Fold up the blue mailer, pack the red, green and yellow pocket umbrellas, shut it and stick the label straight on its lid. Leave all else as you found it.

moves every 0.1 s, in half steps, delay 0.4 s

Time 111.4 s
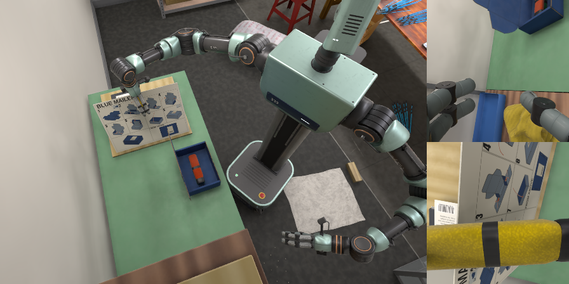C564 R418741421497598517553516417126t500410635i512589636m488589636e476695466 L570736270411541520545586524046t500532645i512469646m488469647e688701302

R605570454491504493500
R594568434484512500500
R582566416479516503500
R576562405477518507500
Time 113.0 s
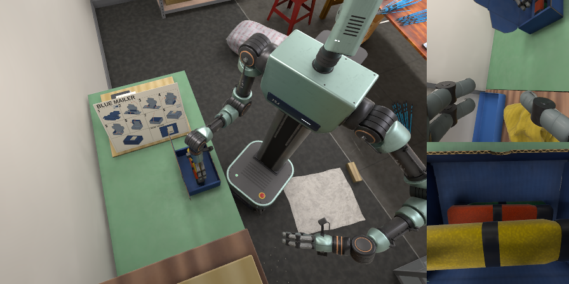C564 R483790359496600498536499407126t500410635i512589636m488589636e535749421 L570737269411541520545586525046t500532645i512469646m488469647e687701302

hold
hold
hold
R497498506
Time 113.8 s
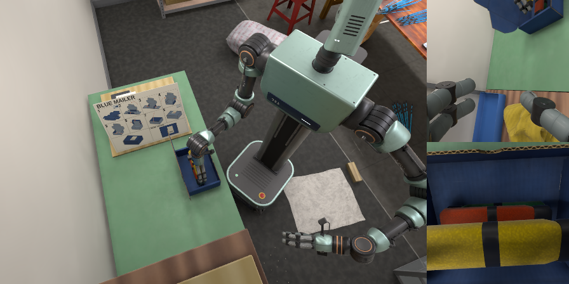C564 R483792358495600498534500406126t500410635i512589636m488589636e538749418 L570736269411541520545586524046t500532645i512469646m488469647e687701302

R500500502
R500512502
R498526502500502498500
R496540501501502496500
R496546501501500496500
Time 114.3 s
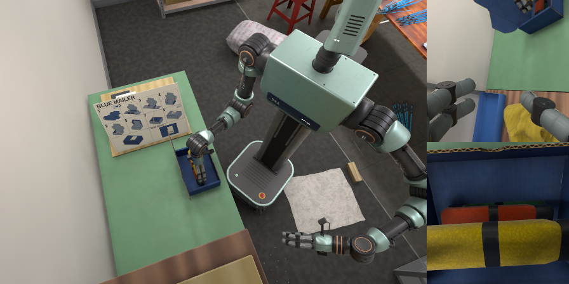C564 R483792359495600498534500406126t500409635i512589636m488589636e537749419 L570736269411541520545586524046t500532645i512469646m488469647e688701302

R498538500
R498524500
R500510502
R499504504
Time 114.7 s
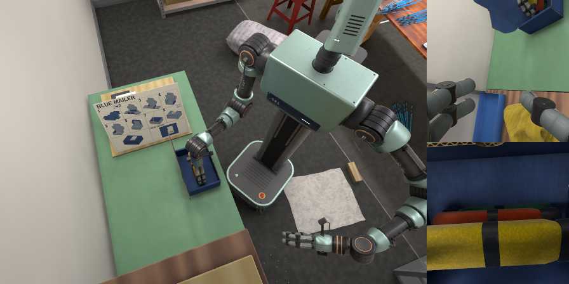C564 R482800359497600499533500406126t500409635i512589636m488589636e536749419 L570736269411541520545586524046t500532645i512469646m488469647e688701302

hold
hold
Rt500517508i500487506m500484507
Rt500505503i500496502m500495503
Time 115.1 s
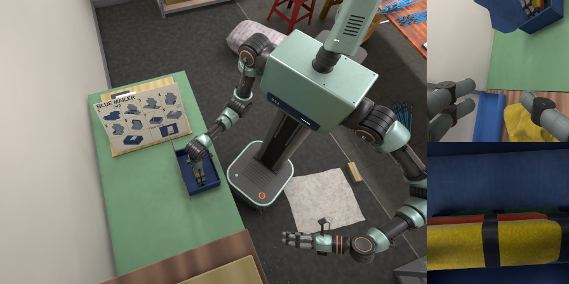C564 R482805358498600499534500406126t500409635i512589636m488589636e536749419 L570736269411541520545586524046t500532645i512469646m488469647e688701302

Rt500499500i500501500m500501500
Rt500498498i500502499m500502499
Rt500497497i500504498m500504498
Rt500497497i500504498m500504498
hold
Ri500503498m500503498
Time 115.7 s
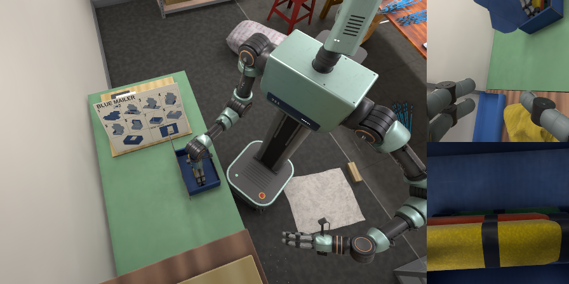C564 R482805358497600499534500406126t500407634i512591635m488591635e535749420 L570736269411541520545586524046t500532645i512469646m488469647e687701302

R502498502t500498499i500502499m500502499
R502488502t500498499i500502499m500502499
R500474502t500498499i500502499m500502499
R500450502t500499499
R500432502
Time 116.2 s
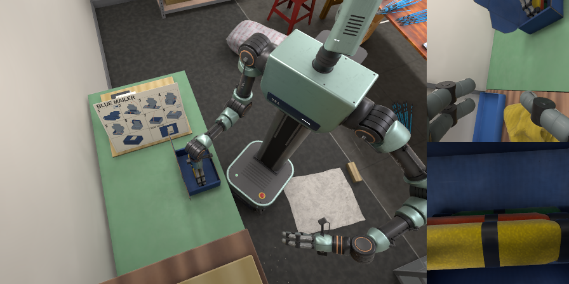C564 R482805358497600499534500406126t500404631i512595633m488595633e535749419 L570736269411541520545586524046t500532645i512469646m488469647e687701302

R500438502
R500454502
R500476502
hold
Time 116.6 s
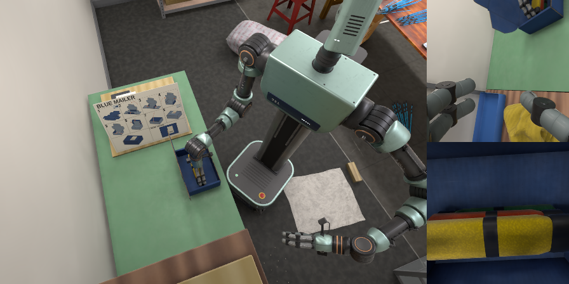C564 R482799358497600499534500406126t500402630i512598632m488597632e535749419 L570736269411541520545586524046t500532645i512469646m488469647e687701302

hold
B500499499
B499498491
R499498504 B498497476
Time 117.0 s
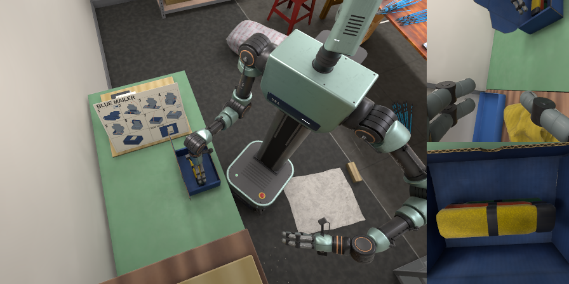C564 R482789358497600499534500406126t500402629i512598632m488598632e534748418 L570736269411541520545586524046t500532645i512469646m488469647e687701302

B497497459
B496495446
B495494435
B495494432
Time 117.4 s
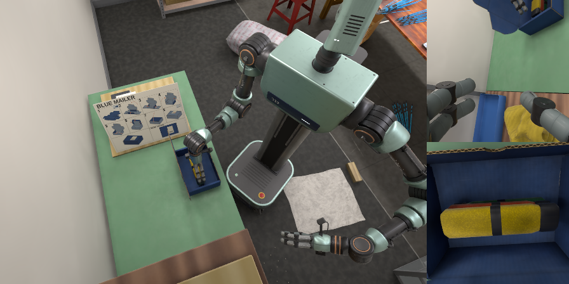C564 R481789361497600499532500405126t500402629i512598632m488598632e534748419 L568737270411541522546586524046t500532645i512469646m488469647e686701301

B495494434
B495494441
B496496451
B497497465
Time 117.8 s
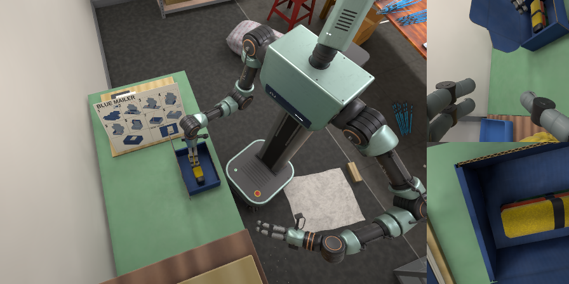C564 R476789384497600500515500401126t500402629i512598632m488598632e537748431 L545736280417541537549586516046t500532645i512469646m488469647e670701291

B499499482
hold
hold
hold
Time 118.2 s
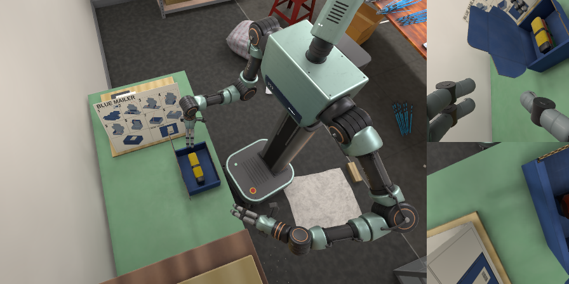C564 R474789408497600500499500400126t500402629i512598632m488598632e543748444 L526736294424541550551586507046t500532645i512469646m488469647e649701283

hold
hold
R497494506496502497500t500501501i500499500m500499500 L497498506
R491486509493502495500t500510508i500490506m500490506 L493500505500502498500
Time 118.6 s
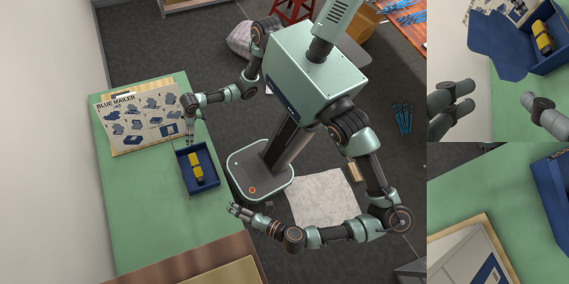C564 R474789409497600500497500400126t500402629i512598632m488598632e544748446 L524737294425541551551586506046t500532645i512469646m488469647e645701282

R482474512487504490500t500512510i500488508m500488508 L487500504
R474462515482506487500t500512509i500488508m500488508 L483502508500504498500
R470452514476508485500t500512508i500489507m500489507 L479504509502504498500
R466444513470510482500t500512508i500487508m500487508 L474504511502504498500
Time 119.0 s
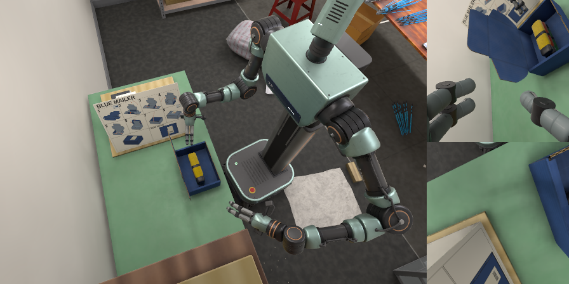C564 R474788410498600498496498400126t500402630i512597632m488597632e544748447 L523737295425541552551586506046t500532645i512469646m488469647e645702282

R462440509467510479500t500511506i500488507m500488507 L470506510501506496500
R461436505465510479500t500510504i500488505m500489505 L468506512501506496500
R460438499463512479500t500509501i500488502m500488502 L466506511503506496500
R459438492461512478500i500488500m500488500 L466508511503508494500
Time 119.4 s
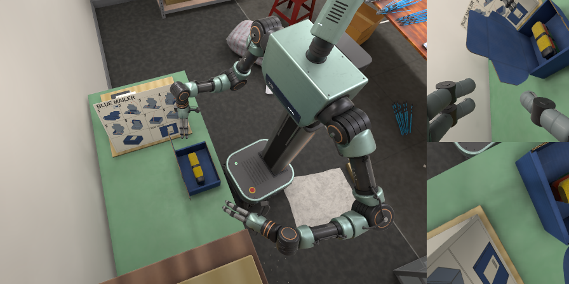C564 R468780412507598484491484402126t500417641i512584641m488583641e532746458 L519738296427541554552585506046t500532645i512469646m488469647e639713287

R458440484459512478500i500489500m500489500 L464508513503508494500
R456444480457514478500t500504500i500489500m500489500 L462508513501508494500
R459450476457516478500t500510500i500488500m500488500 L464508511501508496500
R461456472458514480500t500510500i500488500m500489500 L464506511503508496500
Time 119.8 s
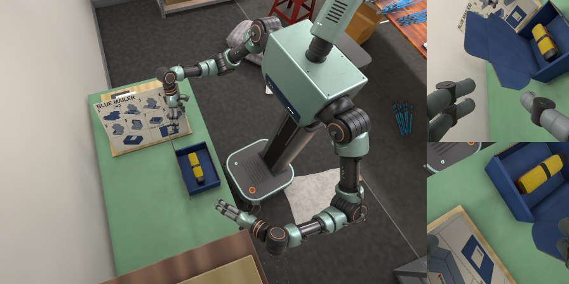C564 R460767412519589458478462410122t500430646i512568647m488568647e517737473 L512739298431543558555583505046t500532645i512469646m488469647e627726293

R468462469464512485500t500510500i500489500m500489500 L464508513503508494500
R474470466471510488500t500508500i500488500m500488500 L464508513501508494500
R486480468481506491500t500508500i500488500m500488500 L464508511501510494500
R496488471488504496500t500508500i500488500m500488500 L464506511503510492500
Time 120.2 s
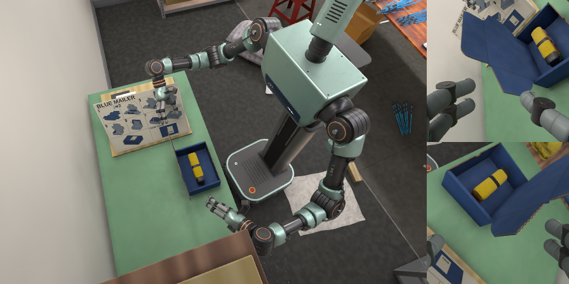C564 R450755407526568431462441429101t500437646i512555647m488555647e508730477 L504742301436544563558581502046t500532645i512469646m488469647e612733299

R503494478t500509500i500488500m500488500 L464506513503510492500
R506496483t500510500i500495500m500495500 L464508513501510492500
R508496485t500510500i500495500m500495500 L464506515501512492500
R508498487t500510500m500497500 L464506515501512492500
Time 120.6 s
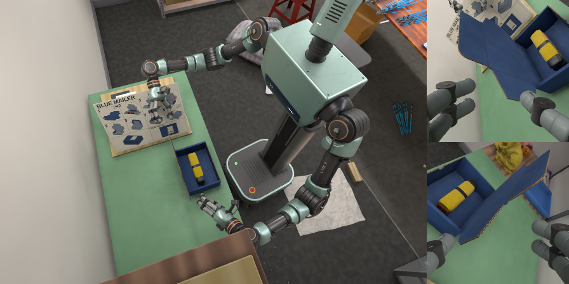C564 R445749399526551418453433443077t500447646i512541647m488542647e505729473 L496744304443546568562578499046t500532645i512469646m488469647e598735303

R508500487t500511500 L464506515501512492500
R508498487t500506499i500493499m500493499 L468506516501510492500
R510498487t500503500i500499500m500499500 L470506516501510492500
R510498487t500505499i500497499m500497499 L472506516501510494500
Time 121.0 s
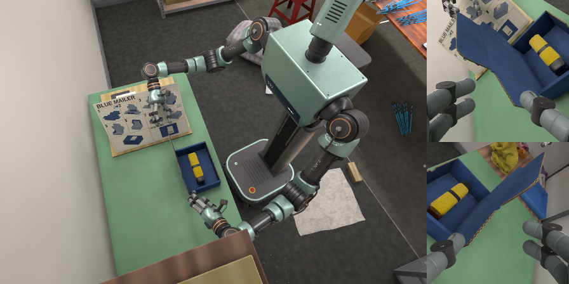C564 R446749395525550417453432444059t500458646i512533647m488534647e505730471 L487746307452548574567574495046t500532645i512469646m488469647e583733306

R508498487t500502500i500502500m500502500 L475502517501508496500
R506496487 L479502517501506496500
R508496485 L484502516501506496500
R508498485 L488500516
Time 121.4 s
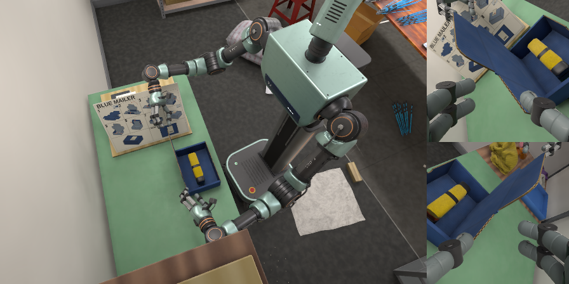C564 R447749393525550417453432444047t500466645i512529646m488529646e506731469 L480748310461549578570570491046t500532645i512469646m488469647e571728308

R508498489 L492498513498502498500
R507498493 L497498510
L499498506
R504498499
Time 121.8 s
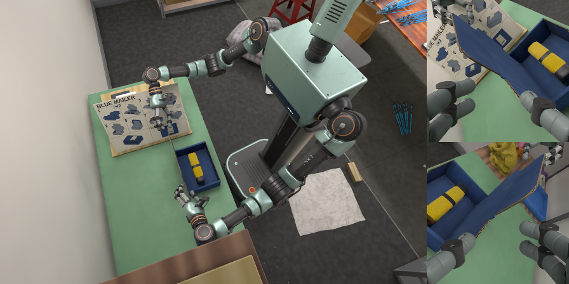C564 R448749389525550417453432444046t500468645i512530646m488530646e507732467 L475749314466550580572568487046t500532645i512469646m488469647e563723310

hold
hold
hold
hold
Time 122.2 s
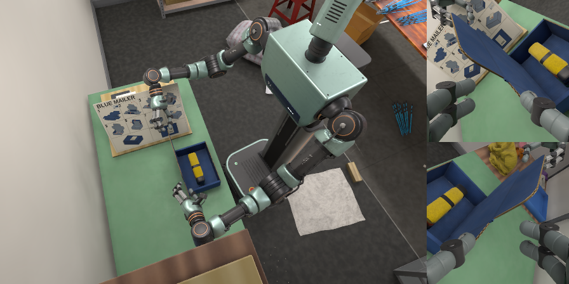C564 R448749388525550417453432444046t500468645i512530646m488531646e507733466 L474749316467551580572568486046t500532645i512469646m488469647e561722311

R502496498
R505496497
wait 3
R508498489t500497500i500503500m500503500 L498498514t500503500i500497500m500498500
R514498472 L492498529
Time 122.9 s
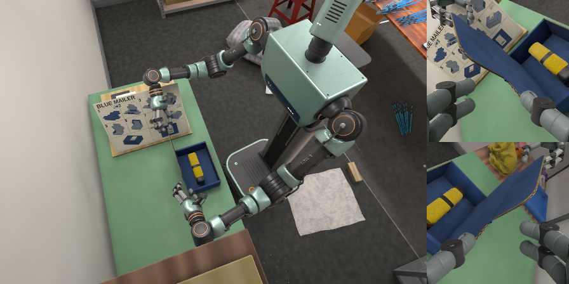C564 R449749387525550417453432444046t500468645i512530646m488531646e507733465 L474749316467551580572568487046t500532645i512469646m488469647e561722311

R521498450 L485498550
R527498439500500502500 L481498564500500502500i500499500
R528498441496498512500 L483500564496502514500
R527498451492494525500 L488500555488506527500
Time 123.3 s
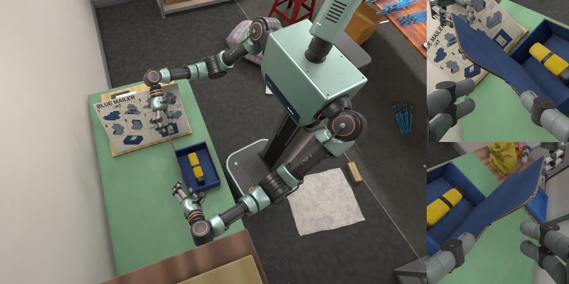C564 R450749385525550417453432444048t500467645i512531646m488532646e507733464 L473749318467551580572568487048t500533645i512468646m488468647e561723312

R526500471486488546500 L500500540480512544500
R524500489481486564500 L511500526472516559500
R522504499480488574500 L518502517466514568500
R524504503482492574500 L521504511466508570500
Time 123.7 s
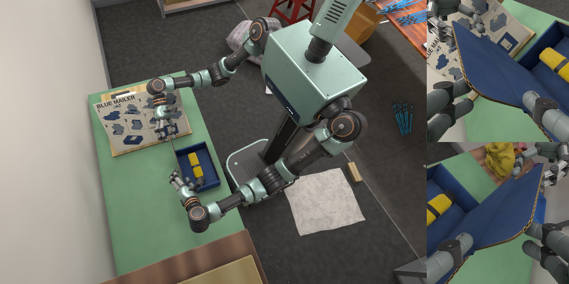C564 R454749373524550417458428445051t500465645i512533646m488533646e511736456 L469749330465550579568572484051t500535645i512466646m488467646e560726320

R525510508479494578500 L521508509466506572500
R523514507477496578500 L521514509466506574500
R521518507477496576500 L521518509468506572500t500500501
R519522507480494574500i500500501 L519524507468506568500
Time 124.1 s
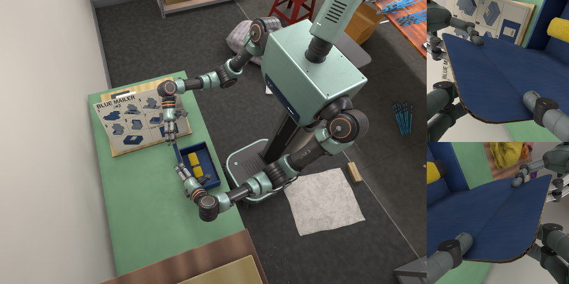C564 R458750371508547412501412453052t500465645i512534646m488533646e520741458 L471750335451548573530588462051t500535645i512466646m488467646e568735327

R515530506485490563500t500499501 L518532504470510556500
R511540506495488548500t500498501 L514540502472512541500t500502501
R504546503502488529500 L506546501481512522500t500504500
R502546502505490511500t500496501 L504548499489510505500
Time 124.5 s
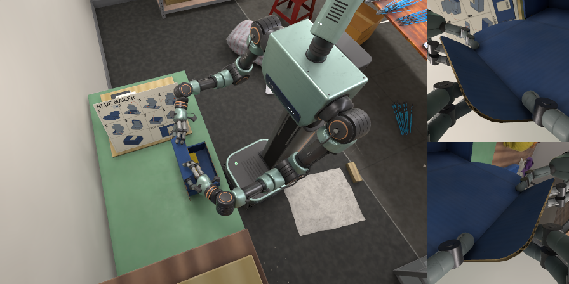C564 R463752372488532406550420466050t500466645i512533646m488533646e536746466 L475752336432533565482579442049t500534645i512467646m488467646e583744334

R501532510506496501500 L507534491495506495500t500505500
R501514522506498497500t500495501i500498499 L515514482497502492500t500504501i500501500
R500494540507500495500 L528494470499500492500t500503501
R500480557509502491500t500499500 L538480459500498488500t500501500i500503500
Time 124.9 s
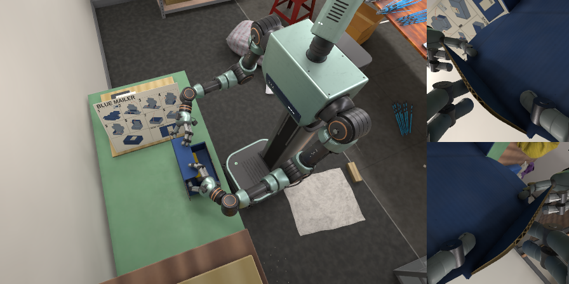C564 R465760373487526404574438474050t500468645i512535647m488533646e542747468 L477760337429526566459562432049t500532645i512466647m488467646e589746336

R496476556510506471500t500501499i500496499 L532476456512494473500t500499500i500504500
R489476547509510451500t500502499 L522478459526490457500t500498499
R483482532507514434500 L509482465536486446500i500504500
R481486520505514432500 L500486472540484443500
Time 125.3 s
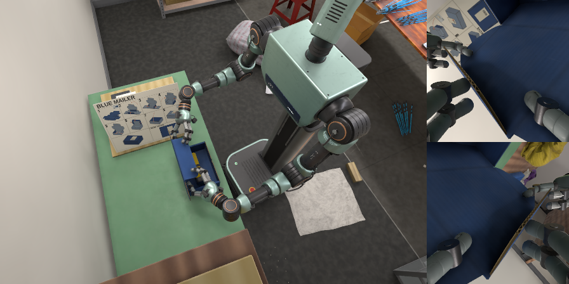C564 R464763379489531405572437471054t500463646i512536647m488533646e541745472 L481763332432531566462563432054t500537646i512464647m488467646e591746332

R488490511503512450500i500501500 L499490480530488458500
R495492505502506472500 L501492490515494478500i500501499
L504494499507498491500i500499499
R504496503500500498500 Li500498500
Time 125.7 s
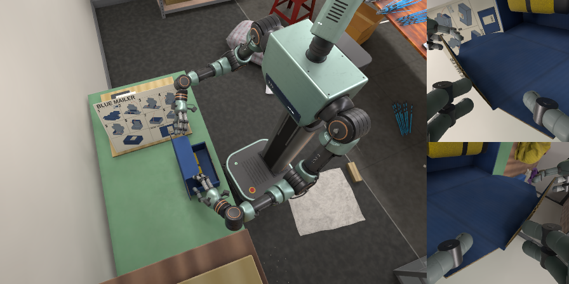C564 R462759389495539408541417462051t500465645i512533646m488533646e534740483 L485759324438539568492583444052t500535645i512466647m488467646e591744324

hold
hold
hold
hold
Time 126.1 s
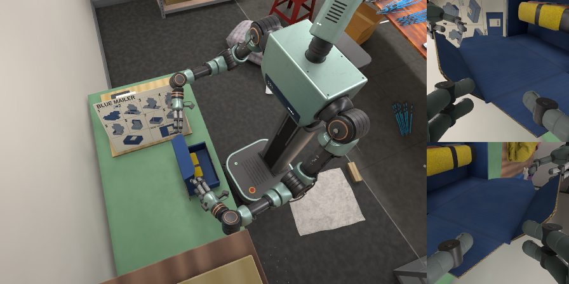C564 R461758390499541409523411460051t500465645i512533646m488533646e530739483 L485758322442541570508589454050t500535645i512468646m488467646e588742320

hold
L502498502
hold
hold
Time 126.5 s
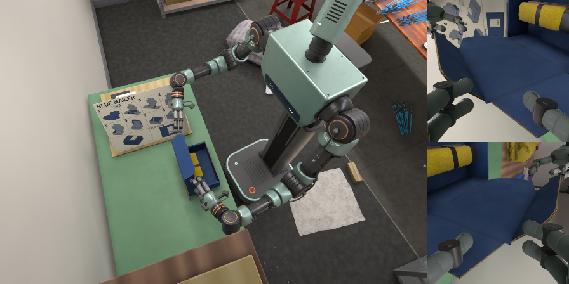C564 R461758390499541409523411460051t500465645i512533646m488533646e530739483 L485758322442541570508589454051t500535645i512466647m488467646e588741320

hold
R498500500502510484500t500505500i500496500m500495500 L497500495508492487500t500495500i500505500m500505500
R492500499503520464500 L491502493520480472500
R484502498506532442500t500505500i500496500 L485504490533468452500i500505500
R478506497508542424500t500505500i500496500m500495500 L482504487543460437500t500496500i500505500m500505500
R476508497510548413500t500505500i500496500m500495500 L478504485550454428500t500496500i500505500m500505500
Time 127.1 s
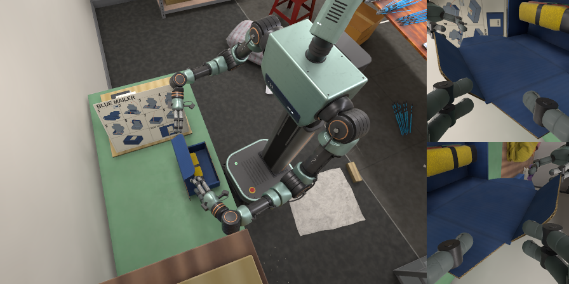C564 R461758390499541409523411460051t500465645i512533646m488533646e530739483 L485758322442541570508589454051t500535645i512466647m488467646e588742320

R476508499508548410500t500505500i500496500 L478510483551452426500t500496500i500505500m500505500
R478514499508552410500t500505500i500496500m500496500 L480516485551450426500t500496500i500505500m500505500
R482522500509552417500t500505500i500496500m500496500 L486522488548448430500t500496500i500505500m500505500
R490530501508550426500t500505500i500496500m500496500 L493528493541450439500t500496500i500505500m500505500
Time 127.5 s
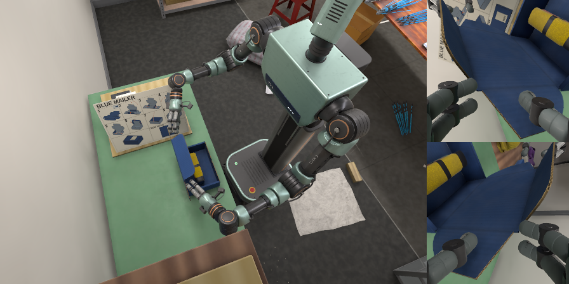C564 R457759389496545411478413457042t500470645i512529646m488528646e528739481 L481759320442546567545587480041t500530645i512471647m488472647e584740320

R496530501508544443500t500505500i500496500m500496500 L499530496531456452500t500496500i500505500m500505500
R500522500505530460500t500505500i500496500m500496500 L500524498521470467500t500496500i500505500m500505500
R502510500503516480500t500505500i500496500m500496500 L502510498510484483500t500496500i500505500m500505500
Rt500505500i500496500m500496500 Lt500496500i500505500m500505500
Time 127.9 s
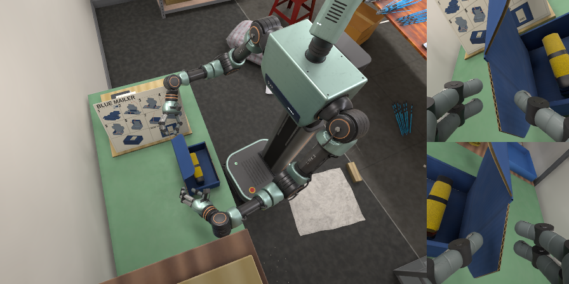C564 R452763389496553415417450473031t500476645i512525646m488523646e525740476 L477763316444553564582549530031t500525645i512477647m488478647e578737319

R504500501500504498500t500505500i500496500m500496500 L504500501500498498500t500496500i500505500m500505500
Rt500505500i500496500m500496500 L504498503500498500500t500496500i500505500m500505500
Rt500505500i500496500m500496500 L504498503t500496500i500505500m500505500
R504496503500502500500t500505500i500496500m500496500 L504498501500498500500t500496500i500506500m500505500
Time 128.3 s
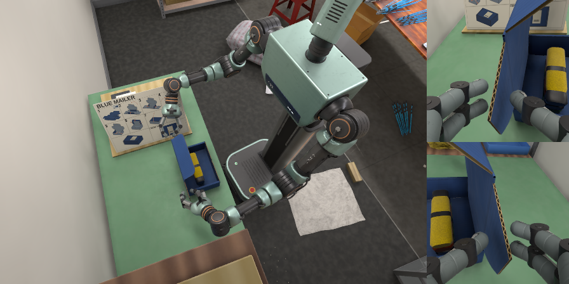C564 R451768389494557418402479493021t500482645i512520646m488519646e525741473 L476768315444557560581521555021t500521645i512483647m488483647e577738320

Rt500505500i500496500m500496500 L504498501t500496500i500506500m500505500
R504498501t500505500i500496500m500496500 Lt500496500i500506500m500505500
R504498501500502500500t500504500i500496500m500495500 L504498503500498500500t500496501i500505500m500505500
R508498501500506498500t500499500i500496500m500500501 L508498503502492498500t500496501
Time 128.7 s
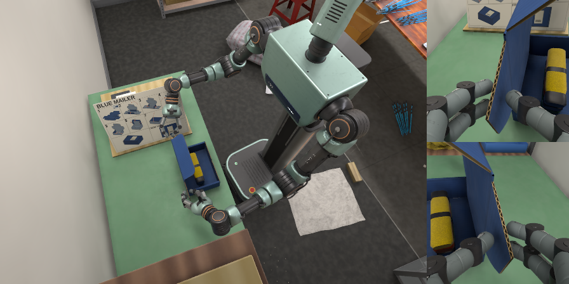C564 R451768389493557418402480495011t500488645i512516646m488515646e526741474 L476768316444558559580520556011t500516645i512488647m488489647e578738321

R514498502499514496500t500499500i500496501m500500499 L513498508505486497500t500499499i500503499m500502499
R528500504499528492500t500502499i500501500m500498499 L522500515507474495500t500496497i500505497m500505497
R538502503498540488500t500506498i500499499m500494498 L531502524509460493500t500492496i500507496m500508496
R547502498494550485500t500509496i500496497m500491497 L534502531513448492500t500491496i500507497m500509496
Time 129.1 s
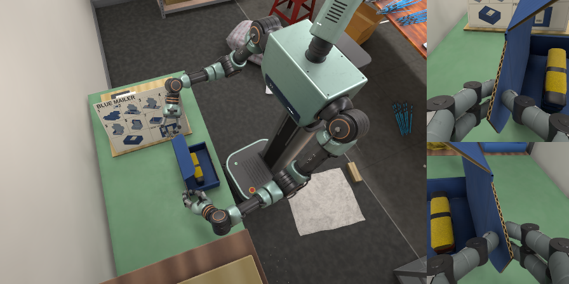C564 R451768389492557419402480496002t500493646i512512646m488512647e527741474 L476768316443558559580520557001t500512645i512494647m488493647e579738321

R547502492492556483500t500509496i500494497m500489496 L533502537517442492500t500492497i500505498m500510496
R546502486486558482500m500487495 L527502542523442495500
R543502482482554481500t500506498i500493498m500486495 L520504543526446500500t500494497i500506497m500511495
R541506479476548481500i500492497m500488496 L518508543532454502500i500507497m500509496
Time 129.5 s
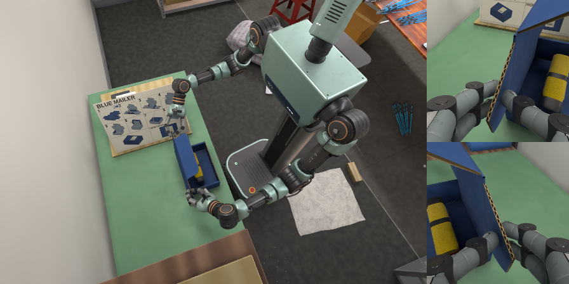C564 R456769390480558421402486515002t500493645i512510646m488513647e536743478 L480769318435558550568514572000t500511645i512496646m488493647e588744327

R539512479470542482500m500490496 L516510543536462505500
R539516479466536483500 L517516541539468507500
R539520481466528485500 L519520539539476511500t500492496m500506497
R538528487467520489500t500509495i500494498m500491497 L521526535534482515500
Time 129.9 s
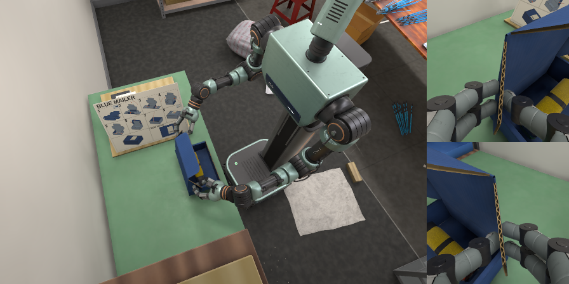C564 R465769388456555429416501554000t500496644i512511646m488512647e557747472 L486769324422555528533499594000t500510645i512495647m488494646e601749345

R539534493469514494500 L524532534528486516500
R539540497476508501500 L526538530518492515500
R534542501483504506500 L525540526510496516500
R530544502487500508500 L524542519504498515500
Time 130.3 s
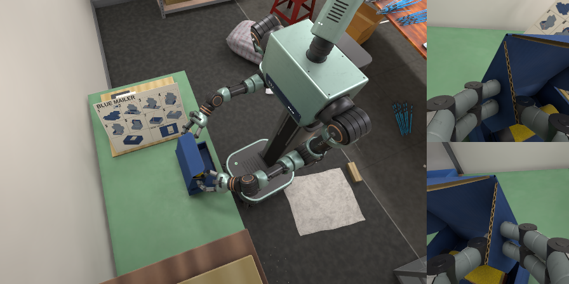C564 R472772384443545431434525571000t500493646i512510646m488511647e576746461 L490772332413544521510474596001t500512645i512495646m488494646e610748358

R526544502491498509500 L520542517500498512500
R520542503496498512500 L516542512494500511500m500513495
R518544504500496514500m500486495 L515542508490502511500
R513544506504496517500 L515544506487502508500
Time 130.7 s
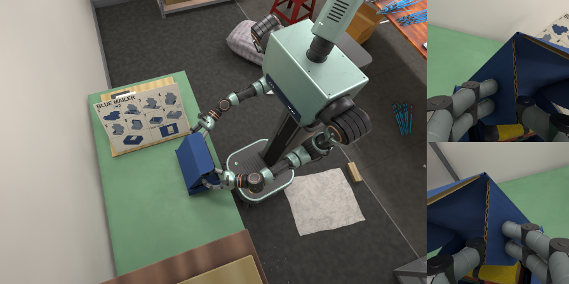C564 R479777385435531430440536572004t500493646i512512646m488515648e586742459 L495778336406531517505464593005t500512645i512492647m488489647e618747364

R509540505506496517500 L512538502485504508500
R505530505506496513500 L508530501485504504500
hold
R500506498 L500506502498502500500
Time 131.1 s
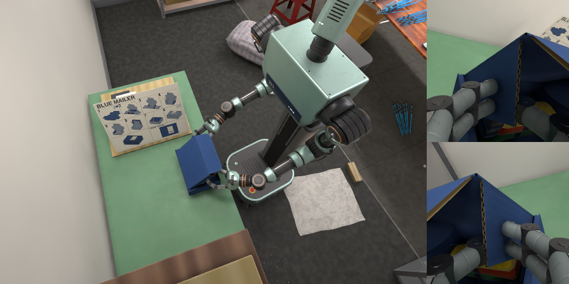C564 R484786386432522430437531571003t500493645i512512646m488514648e588741460 L500786338403522513506469595003t500512645i512492647m488491647e622746365

R500504498500498500500
hold
hold
hold
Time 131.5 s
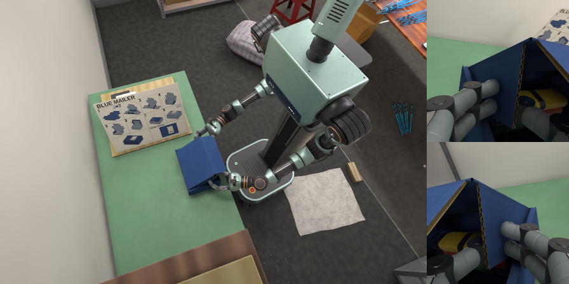C564 R485791387431519430434522572002t500493645i512511646m488513648e587742461 L502791338402519512508479597001t500512645i512494646m488492646e623746364

L500502502498504498500t500495498i500504498m500505498
L500500502495506495500t500499500i500501500m500501500
L504496501491508495500t500501500i500499500m500499500
L508494501489510494500t500503500i500497500m500497500
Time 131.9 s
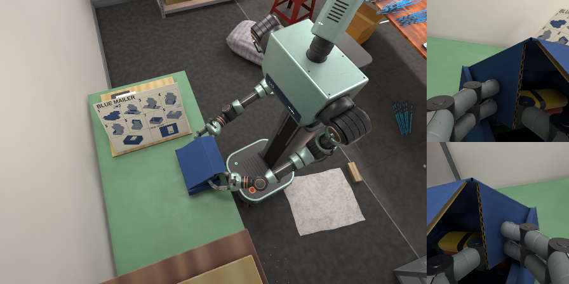C564 R485791388431518430434522572002t500493645i512511646m488513648e587742461 L502791338402518512508479597001t500512645i512494646m488492646e623746364

L520492505488514498500t500504500i500497500m500497500
L534490505490520503500t500508500i500491499m500491499
L542486492488532502500t500515501i500482499m500482499
L541482477484546502500t500522500i500473498m500474498
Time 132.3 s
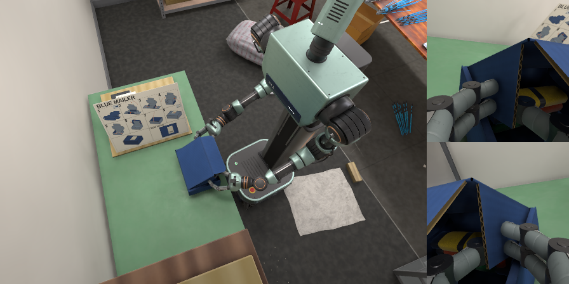C564 R485791388431518430434522572002t500493645i512511646m488513648e587742461 L502791338403521514510482598004t500513645i512492647m488491647e623746363

R501502496 L528476459476558501500t500521500i500476500m500477500
L512470455468564500500t500513500i500485500m500486500
L502458472464558499500i500494500
L496448499464544499500i500499500
